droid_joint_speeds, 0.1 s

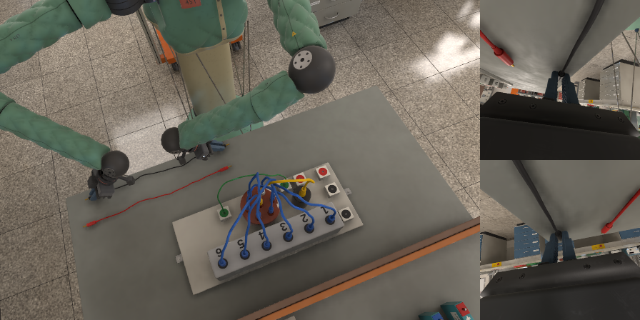R joints 85 80 -119 124 -139 98 -36, 519 -604 880, 1 -69 -72, 100 2 0, 10. L joints 93 -6 -123 103 -81 99 18, 504 -113 878, -1 69 -72, -100 -2 0, 10. Torso joints 753. Base. Camera 1082 -183 1952, -42 10 -90, 35 93 -6

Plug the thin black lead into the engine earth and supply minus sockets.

[0.09, -0.04, 0.27, 0.12, 0.69, -0.01, 0.19, 1.00, 0.17, 0.53, 0.11, 0.45, -0.28, -0.37, -0.06, 1.00, -0.001, 0.000, 0.000, 0.00]
